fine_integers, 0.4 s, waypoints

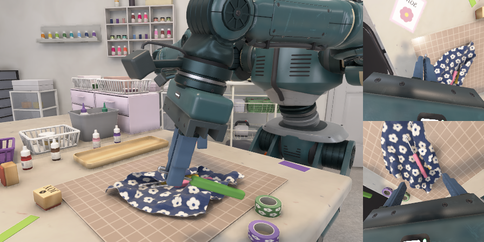R 492 -9 118, 3 2 -100, -60 -80 -3, 90. L 685 128 132, 17 -20 -96, -44 -89 11, 5. Base. Camera 889 360 271, -67 -71 -21, -73 68 -1
49178,-867,11771,-29521,9830,-281,8965,68541,12832,13235,28877,-6560,3144,463,0,0,0

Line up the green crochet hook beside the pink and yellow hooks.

48540,-1900,12086,-29570,9890,-188,8965,68551,12841,13229,28824,-6542,3287,0,-13,-16,1
